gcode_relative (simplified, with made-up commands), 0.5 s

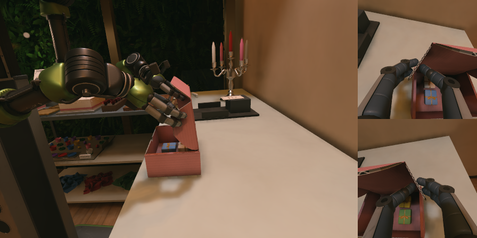R 590 -112 184, 77 17 -61, 15 -98 -9, 6, tips 0 -12 146, 12 7 147, -12 15 147. L 563 134 183, 79 0 -62, 7 -99 9, 6, tips 0 12 145, 12 -6 147, -12 -16 147. Base. Camera 671 -584 331, -16 94 -31, 99 14 -8

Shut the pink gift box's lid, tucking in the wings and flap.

T1 G91 G1 X-9.9 Y13.2 Z-4.0 A0.7 B-3.0 C-1.7 S0.0
T1 M100 (thumb) 0.0 18.0 -9.1
T1 M100 (index) 0.0 -13.1 -7.6
T1 M100 (middle) 0.0 -13.5 -5.4
T2 G91 G1 X-7.0 Y-15.0 Z-4.4 A0.0 B-3.2 C1.6 S0.0
T2 M100 (thumb) 0.0 -8.4 -4.0
T2 M100 (index) 0.0 9.2 -4.5
T2 M100 (middle) 0.0 8.1 -3.6
